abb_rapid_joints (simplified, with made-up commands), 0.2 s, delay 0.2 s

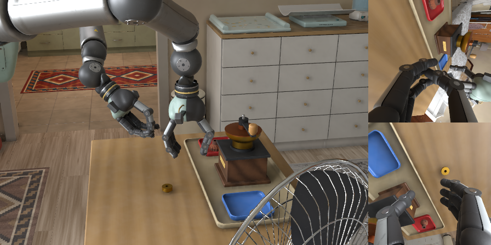R joints 110 52 -126 108 -67 3 -1, 501 -331 118, 1 -2 -100, -82 58 -1, 53, tips 0 -40 145, 23 31 146, 0 30 147, -23 30 147. L joints 86 12 -121 116 -11 -50 -70, 465 -169 117, 51 -61 -61, 39 -47 79, 0, tips 0 -2 138, 23 6 142, 0 -11 149, -23 7 142. Torso joints 825. Base. Camera -12 -1372 663, 40 83 -38, 90 -44 -1
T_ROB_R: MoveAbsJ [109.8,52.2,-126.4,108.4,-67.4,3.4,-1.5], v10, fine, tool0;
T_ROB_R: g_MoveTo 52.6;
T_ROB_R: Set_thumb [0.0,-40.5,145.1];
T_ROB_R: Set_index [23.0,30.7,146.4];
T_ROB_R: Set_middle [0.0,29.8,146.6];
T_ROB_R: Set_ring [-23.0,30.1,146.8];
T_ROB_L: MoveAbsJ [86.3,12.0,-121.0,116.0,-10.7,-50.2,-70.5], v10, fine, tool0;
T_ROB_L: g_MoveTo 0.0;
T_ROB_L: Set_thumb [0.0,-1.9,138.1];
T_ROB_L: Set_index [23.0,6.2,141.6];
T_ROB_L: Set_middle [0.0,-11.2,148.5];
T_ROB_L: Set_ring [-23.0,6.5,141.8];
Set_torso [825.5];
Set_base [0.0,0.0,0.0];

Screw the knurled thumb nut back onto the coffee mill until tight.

T_ROB_R: MoveAbsJ [103.0,56.1,-123.7,114.5,-66.5,-3.8,-29.1], v150, fine, tool0;
T_ROB_R: g_MoveTo 39.8;
T_ROB_R: Set_thumb [0.0,-32.0,144.6];
T_ROB_R: Set_index [23.0,27.3,145.9];
T_ROB_R: Set_middle [0.0,26.3,146.1];
T_ROB_R: Set_ring [-23.0,26.3,146.3];
T_ROB_L: MoveAbsJ [86.3,12.0,-121.1,116.0,-10.6,-50.2,-70.5], v10, fine, tool0;
T_ROB_L: Set_thumb [0.0,6.9,141.3];
T_ROB_L: Set_index [23.0,-2.8,146.1];
T_ROB_L: Set_middle [0.0,-6.6,148.0];
T_ROB_L: Set_ring [-23.0,-2.4,145.5];
Set_base [-0.1,0.1,0.0];
